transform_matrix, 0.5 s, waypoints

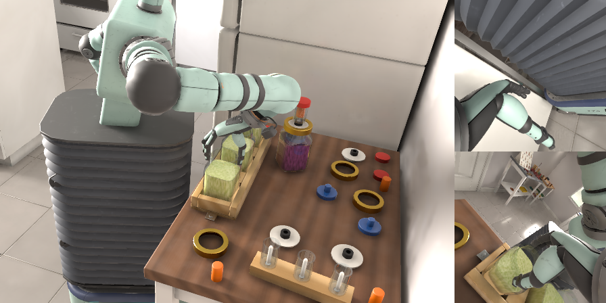R 265 -368 946, 0 0 -100, -96 28 0, 59, tips 12 6 104, 18 77 105, 4 77 105. L 52 285 513, 0 0 -100, -65 76 0, 81, tips 13 10 103, 18 -89 104, 3 -89 105. Base. Camera 183 -1212 1521, 9 83 -55, 100 -5 8
right matrix: -0.281 -0.960 -0.004 0.265 -0.960 0.281 -0.002 -0.368 0.003 0.003 -1.000 0.946; gripper: 0.059; thumb: 0.012 0.006 0.104; index: 0.018 0.077 0.105; middle: 0.004 0.077 0.105
left matrix: -0.763 -0.646 0.001 0.052 -0.646 0.763 -0.001 0.285 0.000 -0.001 -1.000 0.513; gripper: 0.081; thumb: 0.013 0.010 0.103; index: 0.018 -0.089 0.104; middle: 0.003 -0.089 0.105
base: 0.000 0.000 0.000

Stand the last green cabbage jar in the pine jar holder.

right matrix: -0.283 -0.959 -0.005 0.266 -0.959 0.283 -0.002 -0.367 0.003 0.004 -1.000 0.945; gripper: 0.061; thumb: 0.011 0.005 0.105; index: 0.018 0.078 0.105; middle: 0.004 0.079 0.105
left matrix: -0.763 -0.646 -0.001 0.053 -0.646 0.763 -0.001 0.285 0.001 -0.001 -1.000 0.513
